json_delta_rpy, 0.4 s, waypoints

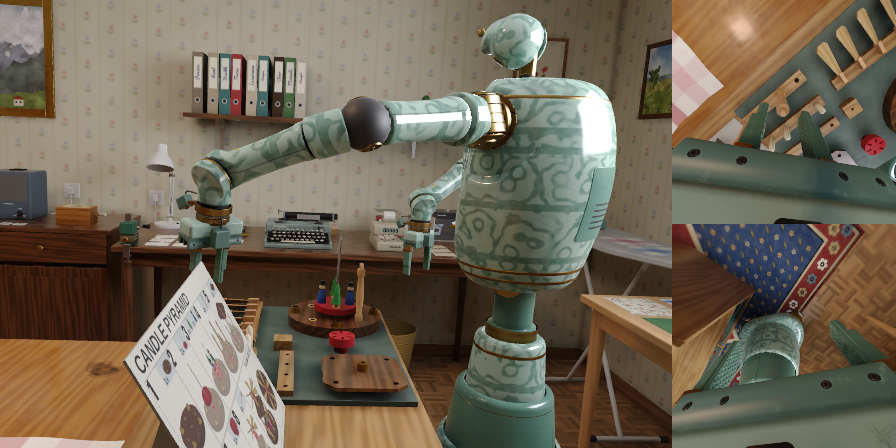R 370 -173 85, 0 1 -100, 0 -100 -1, 110. L 363 667 198, 17 -4 -99, -19 -98 1, 39. Base. Camera -485 1351 483, 61 -78 -15, -78 -62 5

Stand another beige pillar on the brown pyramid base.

{"right": {"position": {"x": -0.2, "y": -0.1, "z": 0.1}, "rotation": {"roll": 0.0, "pitch": 0.1, "yaw": 0.0}}, "left": {"position": {"x": -0.6, "y": -0.9, "z": -10.1}, "rotation": {"roll": 0.7, "pitch": -0.4, "yaw": 0.6}}}
